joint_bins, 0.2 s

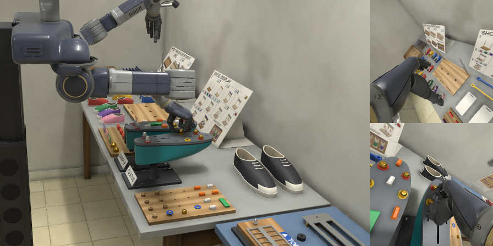R joints 6 88 -104 93 48 -86 108, 496 22 154, 5 0 -100, 97 -23 5, 5, tips 16 32 107, 18 60 108, 7 45 63, -10 42 56, -22 41 51. L joints 56 100 -57 54 43 -104 53, 538 559 429, 0 0 -100, -34 -94 0, 96, tips 15 12 123, 21 -106 124, 4 -106 125, -13 -107 122, -28 -104 102. Torso joints 643. Base. Camera -42 -1451 753, 33 88 -33, 94 -33 6

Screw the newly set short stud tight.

100 119 140 89 145 81 177 0 128 128 128 128 128 128 128 128 128 128 128 128 128 128 128 128 127 128 129 128 128 128 255 128 128 128 128 128 128 128 128 128 128 128 128 128 128 128 129 128 128 128
